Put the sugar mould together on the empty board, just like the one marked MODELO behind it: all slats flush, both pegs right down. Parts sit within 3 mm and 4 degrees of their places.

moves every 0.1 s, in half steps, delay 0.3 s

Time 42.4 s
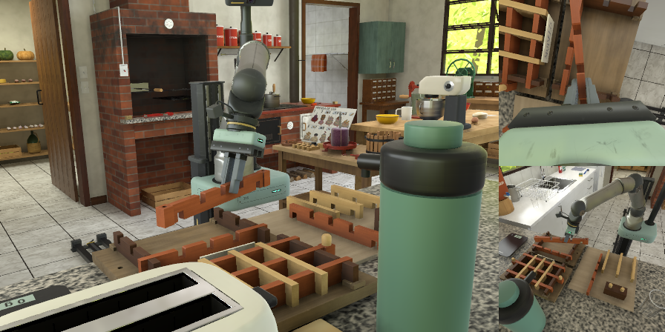C512 R484565479477594473424500565014e502495584

R487528494
R497514497
R500506500
hold
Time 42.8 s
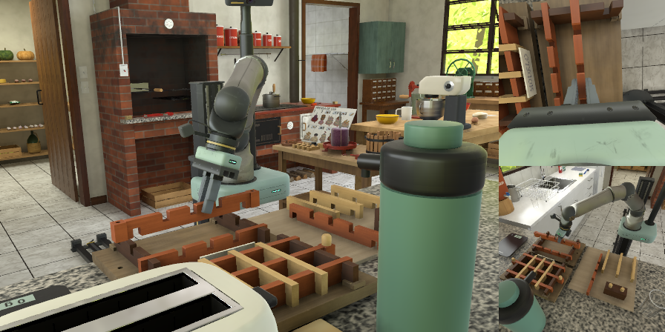C512 R472574475471594480442500581014e500504576

R502500501
hold
hold
hold
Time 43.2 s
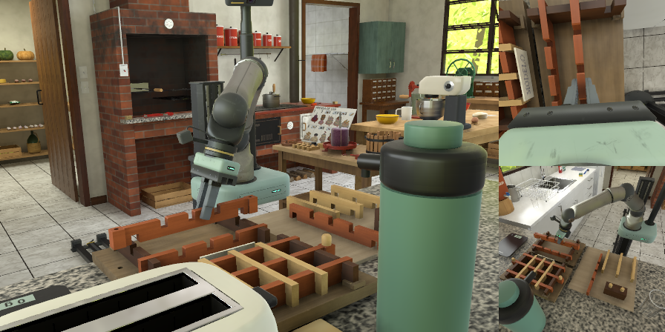C512 R472576475471594479441500581014e500504575

hold
R500502500
R498506499
R498508499
R500508500
R502510501
R502510501
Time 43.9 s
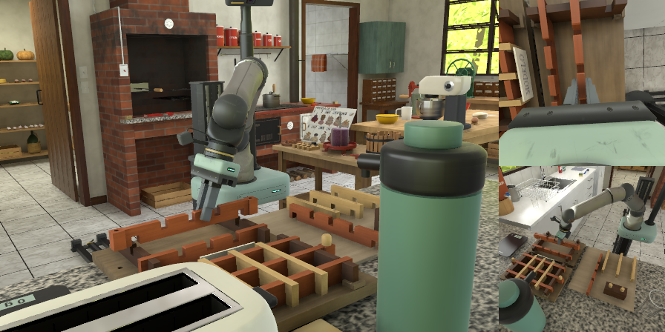C512 R472577475471593479441500581014e500505575

R500510500
R500510500
R500510500
R500508500
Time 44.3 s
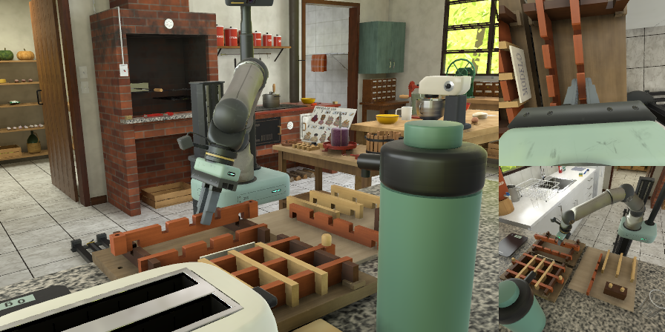C512 R472579475471594479441500581014e500505575

R500508500
R500510500
R500510500
R500508500
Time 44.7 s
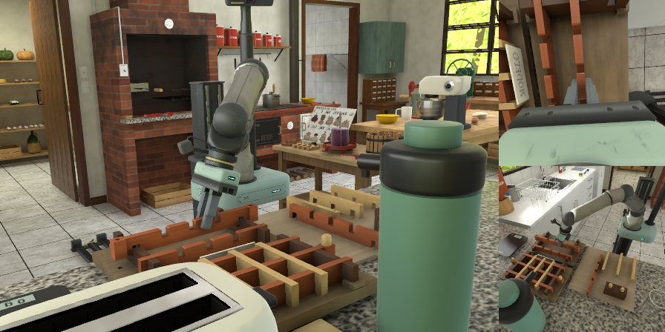C512 R472581475471593479441500581014e501506575

R500508500
R500508500
R500508500
R500510500
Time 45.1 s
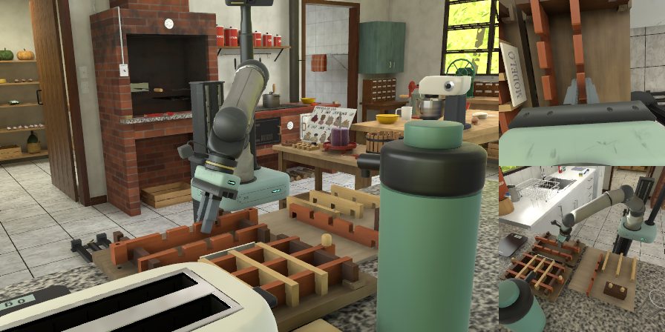C512 R472584475471594479441500581014e501507574

R500510500
R500510500
R500508500
hold
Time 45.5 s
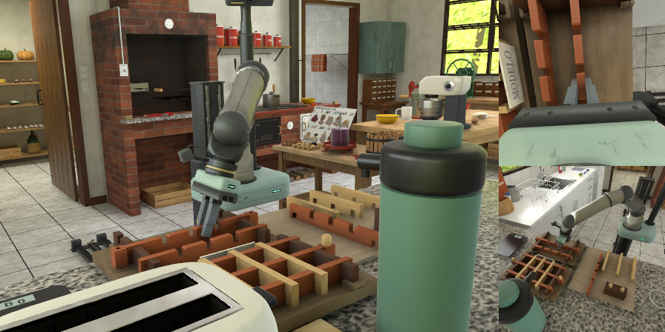C512 R472586475471593479441500581014e501507574

hold
R500500500
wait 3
R500500500500500500519
hold
hold
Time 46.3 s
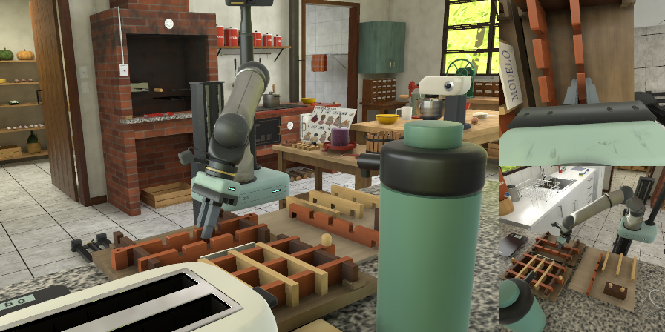C512 R472587475471593479441500581014e501508574

hold
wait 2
R500480500
R503456503
R518434511500490500500
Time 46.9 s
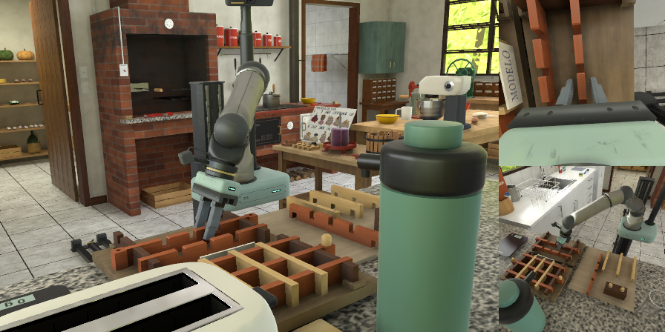C512 R472587475471593479441500581033e501508574

R541426517500476500493
R561444527500462500500
R574472532500452500500
R578490533500446500500
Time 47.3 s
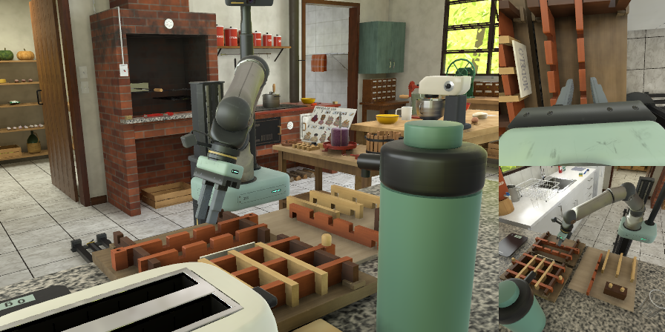C512 R475576476472593477437500577030e501503576

R576496533502446501500
R573500530502446499500
R573502530501446498500
R570504531500446500500
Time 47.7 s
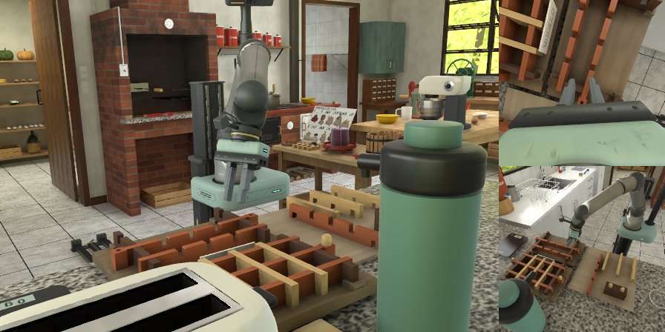C512 R491570483482593469413500549026e503492588

R572504532502446501500
R570504531502446499500
R572506534501446498500
R573508536500446500500
